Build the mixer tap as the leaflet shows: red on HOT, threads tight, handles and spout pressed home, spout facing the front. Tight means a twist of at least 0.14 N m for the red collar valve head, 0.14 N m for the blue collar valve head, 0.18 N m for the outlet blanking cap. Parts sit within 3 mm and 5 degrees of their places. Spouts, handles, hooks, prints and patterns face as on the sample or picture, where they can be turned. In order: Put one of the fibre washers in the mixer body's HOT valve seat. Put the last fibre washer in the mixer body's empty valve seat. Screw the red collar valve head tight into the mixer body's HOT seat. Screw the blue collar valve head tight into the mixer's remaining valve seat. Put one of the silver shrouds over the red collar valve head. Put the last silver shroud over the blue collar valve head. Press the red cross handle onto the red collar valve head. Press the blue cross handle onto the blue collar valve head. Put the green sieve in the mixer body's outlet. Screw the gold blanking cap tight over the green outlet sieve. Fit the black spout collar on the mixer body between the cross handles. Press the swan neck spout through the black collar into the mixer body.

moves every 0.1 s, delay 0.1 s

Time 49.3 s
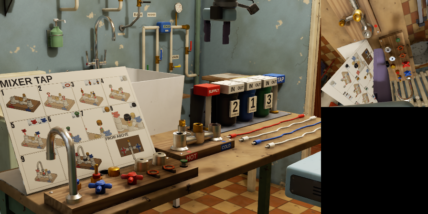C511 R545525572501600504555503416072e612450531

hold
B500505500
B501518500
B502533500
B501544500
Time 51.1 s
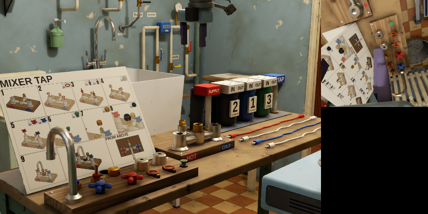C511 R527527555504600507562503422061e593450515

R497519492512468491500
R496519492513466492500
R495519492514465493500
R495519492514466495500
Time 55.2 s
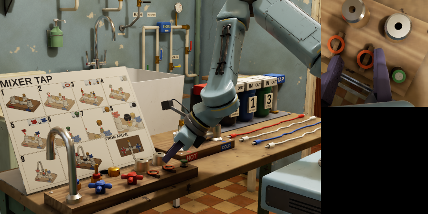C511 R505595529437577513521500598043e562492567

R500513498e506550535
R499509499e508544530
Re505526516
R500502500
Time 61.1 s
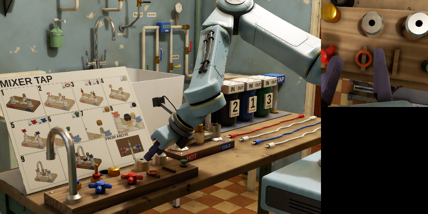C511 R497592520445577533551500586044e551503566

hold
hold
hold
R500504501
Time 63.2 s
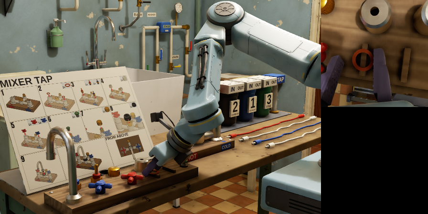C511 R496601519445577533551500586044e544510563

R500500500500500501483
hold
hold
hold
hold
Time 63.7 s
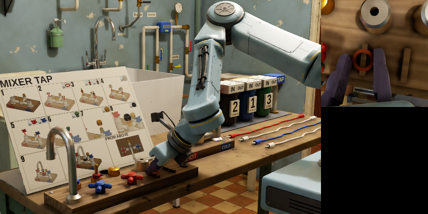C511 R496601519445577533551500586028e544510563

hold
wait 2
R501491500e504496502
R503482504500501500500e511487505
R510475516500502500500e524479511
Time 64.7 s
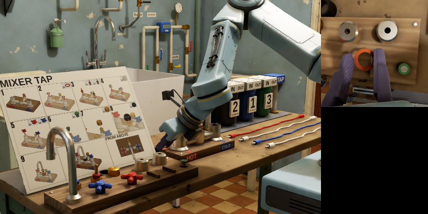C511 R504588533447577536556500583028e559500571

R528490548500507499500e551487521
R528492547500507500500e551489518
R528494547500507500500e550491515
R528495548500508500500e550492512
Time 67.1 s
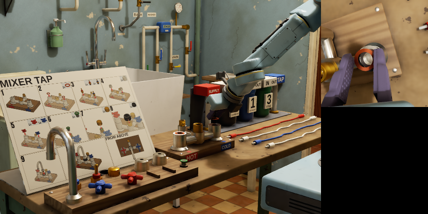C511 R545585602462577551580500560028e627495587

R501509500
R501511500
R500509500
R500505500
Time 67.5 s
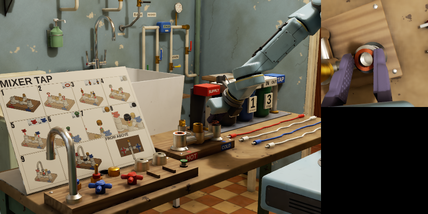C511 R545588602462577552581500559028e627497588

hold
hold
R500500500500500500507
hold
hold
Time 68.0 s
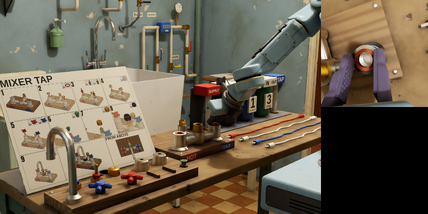C511 R545590602462577552581500559029e626499589

hold
hold
hold
R500493499
R498486497
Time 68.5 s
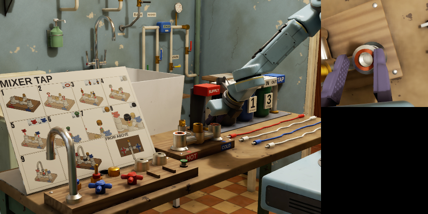C511 R545590602462577552581500559035e626499589

R488483485e489486493
R476485472500499500500e474488495
R469488464e463489496
R466490462500499500500e458492495
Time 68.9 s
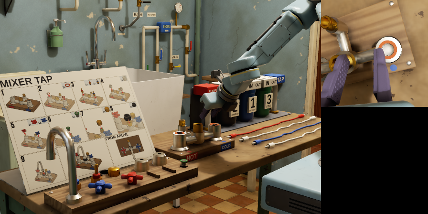C511 R538583594462577551580500560035e621493586

R465492461500499499500e455494494
R465493460500498500500e454495492
R465494460e454496490
R466495460500499500500e453499489
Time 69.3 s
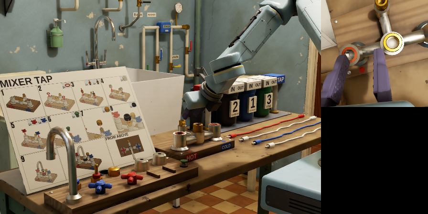C511 R524579577461577551579500561035e602490583

R465496460500498499500e453500487
R465497460e454501484
R465498460500498500500e455504482
R465498460e456505481
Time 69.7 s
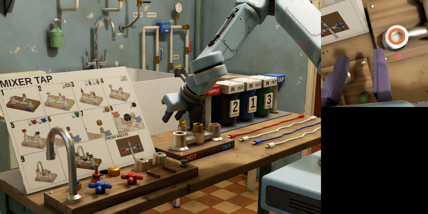C511 R509578559460577550578499563035e582490577

R465499460500498500500e456506479
R465500460e458507477
R466501460500498501500e460508476
R465502459e460510474
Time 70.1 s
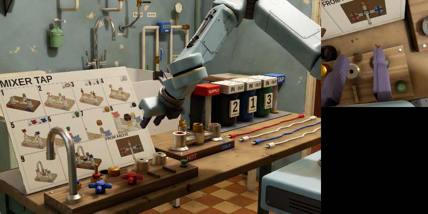C511 R496578544459577549577499564035e563493568

R465504460500498500500e462512473
R466506461e464514472
R466509461500499500500e465516471
R466511461500498500500e466518469
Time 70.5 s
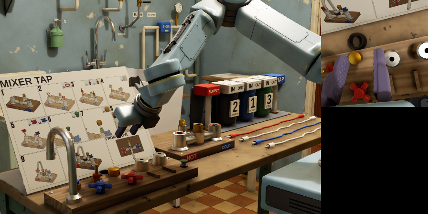C511 R481579527458577548575499566035e546498557

R468515464e468520470
R472518468e472521472
R480518477e479519479
R488515486500499501500e487515488
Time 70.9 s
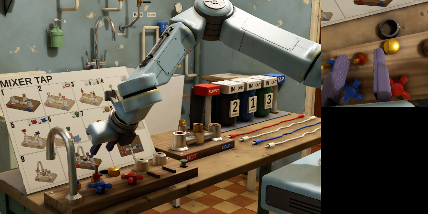C511 R466587510458577547574499567035e532506543

R495508494
hold
R500500500
hold
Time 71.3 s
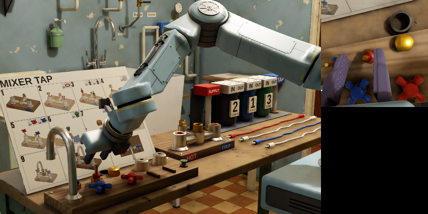C511 R464590507457577547574500568035e529510540

hold
hold
R500507500
R499515500500499500500
R499521499
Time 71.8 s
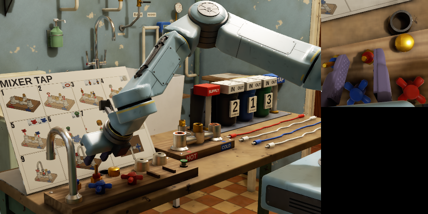C511 R464591507457577547573500568035e529511540

R499522499
R498520498e494517500
R498516499
R499509500
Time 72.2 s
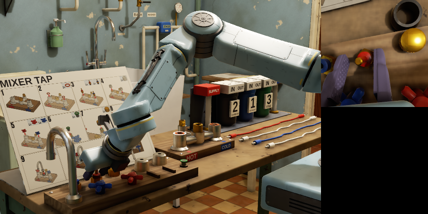C511 R463600507456577547573500568035e526517539

hold
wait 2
R500500500500500500465
hold
hold
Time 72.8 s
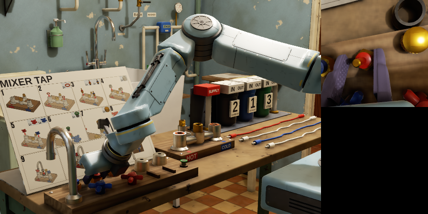C511 R463602507456577547573500569035e525519539

hold
hold
hold
hold
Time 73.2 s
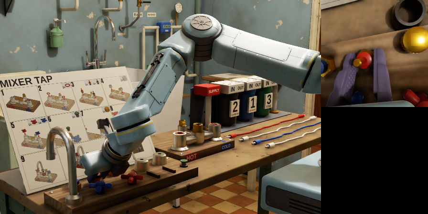C511 R463602507456577547573500569023e525519539

hold
R500491500
R501481501
R506471507500499500500
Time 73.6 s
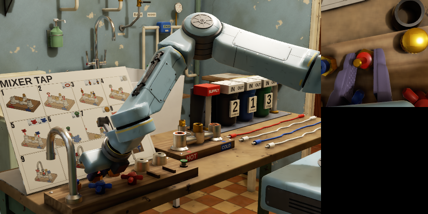C511 R463600507456577547573500568023e526518539

R512467516500498499500e519475518
R520469526500496500500e527474529
R526476534500495500500e533475535
R529482539500495500500e537478537
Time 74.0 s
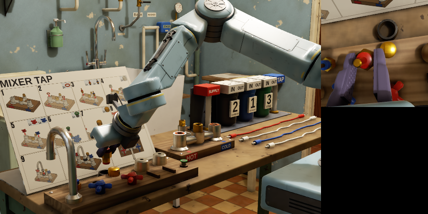C511 R468588513455577545570500571023e534507546

R530486540500494500500e540481537
R531489541500494500500e543483536
R531492541500494500500e544486534
R530494541500494499500e546489533
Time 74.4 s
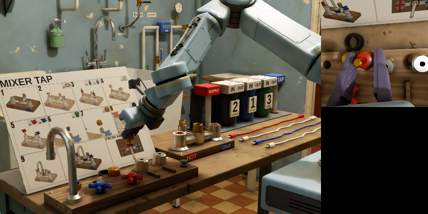C511 R482581533450577540563500578023e551499562

R531495542500493499500e549491531
R531496542500493500500e552493529
R531497541500494500500e552495525
R532500542500494500500e553497523
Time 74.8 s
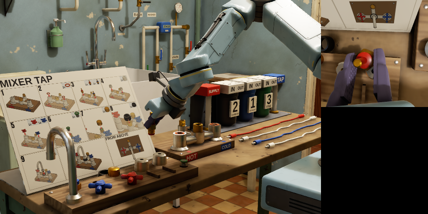C511 R496579551447577535555500584023e572495576

R531501541500495500500e552499520
R530504540500495500500
R527506536500496500500
R521507528500497500500
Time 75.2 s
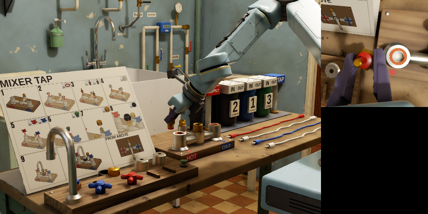C511 R509580568444577531548500588023e594494585

R514507518
R506505508
R502502503500500500500
R500500500
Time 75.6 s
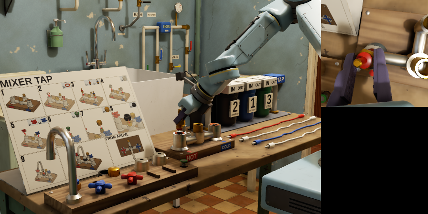C511 R514582575443577530546500589023e604496587

hold
R500501500
R500506500e500508505
R500511500501500500500
R500513500
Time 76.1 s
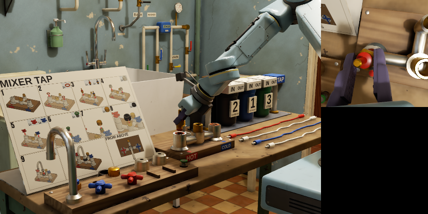C511 R514583575443577530546500589023e604497588

R500512499
R501508500
R500503500
R500501500500500500500
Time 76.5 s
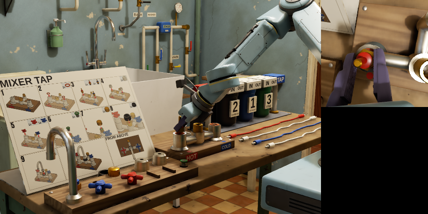C511 R514588575443576530546499589023e602501590

hold
R500501500500500500512
hold
hold
hold
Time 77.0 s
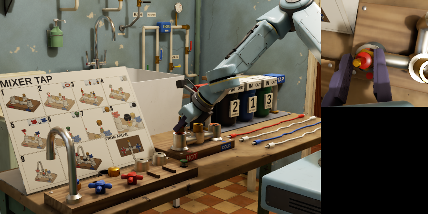C511 R514588575443576530546499589028e602501590

R499500500500498500500
R499499502499490500500
R499499504499483500500
R500500503499485498500
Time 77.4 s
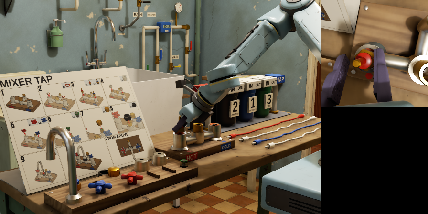C511 R514588575441577526540499591035e604501590

R500500501499491496500
R499500499499494495500e490481488
R500501499499495495500
R500500500499496495500e486479484
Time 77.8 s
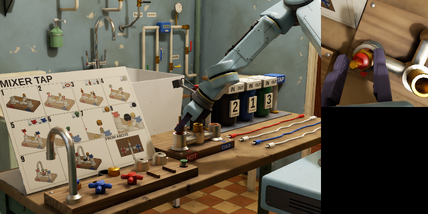C511 R514588576441580515524499597035e604496588

R500501500499496495500
R500500500499495495500e482478481
R500501500499495495500
R500501499499495495500e475477474
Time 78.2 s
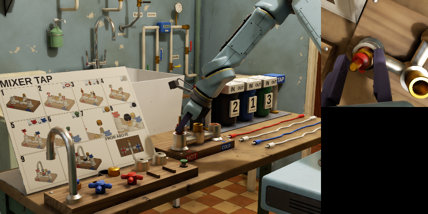C511 R514588576447584510518499598035e598488581

R500501500499496495500
R497500500499496496500e466477466
R497500501499495496500
R500499500499495495500e461482458
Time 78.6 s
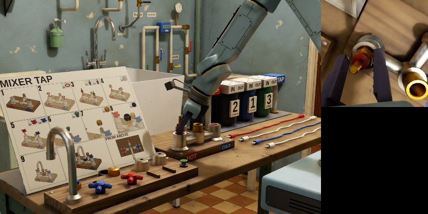C511 R514589576452587505511500599035e586478569

R501498500500494494500
R502500501500493492500
R499500500500492491500
R499500500501492491500
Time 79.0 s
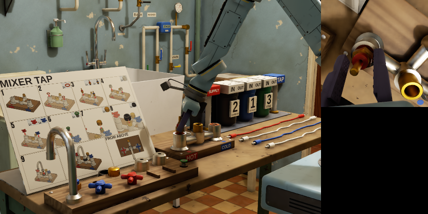C511 R514588576458591501503500600035e571472552

R500501500501492492500
R500501500500492492500
R500501500500492492500
R499501500502489488500
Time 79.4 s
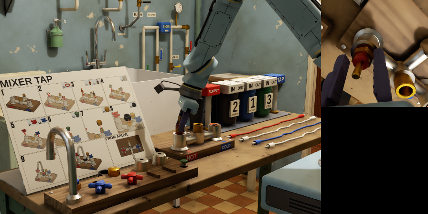C511 R513588576470595497490500600035e561473543

R498502499505482481500
R496502498507476478500
R498501497505475486500e475512476
R500501496502478495500e488505485
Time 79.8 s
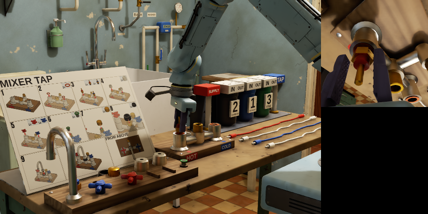C511 R512589575496600499464500593035e549477533

R500500497500488499500e496501494
R499501499500496500500
hold
hold
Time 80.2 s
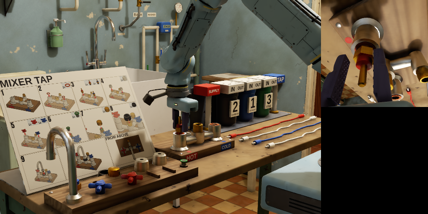C511 R512589574501600500446501584035e546479530

R500500500500500500479
hold
hold
hold
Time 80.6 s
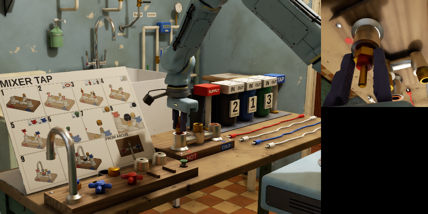C511 R512589574500600500446501584024e546479530

hold
hold
hold
hold
R502500502500524500500
